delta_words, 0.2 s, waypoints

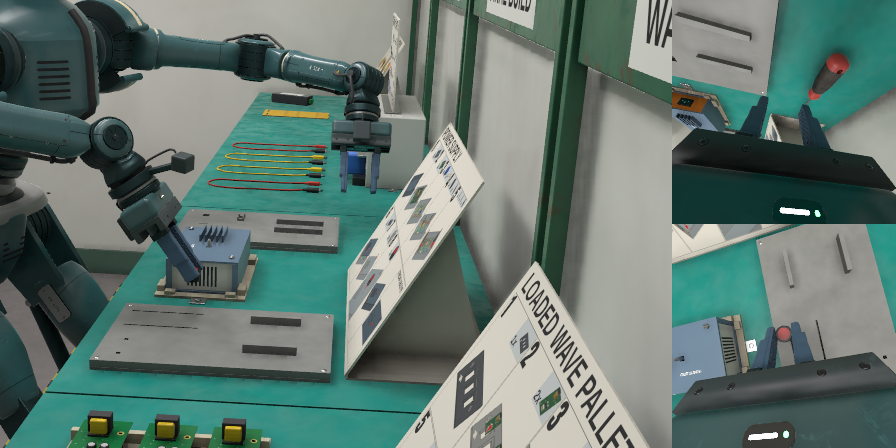R -181 427 1250, 57 82 -2, -3 0 -100, 21. L 64 404 1702, -1 88 -47, 100 0 -1, 44. Base. Camera 508, 1 27 96, 100 -5 0

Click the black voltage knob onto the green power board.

R right 2 up 13 away 69 ccw 14 close 21 L right 0 tipaway 0 B500500500
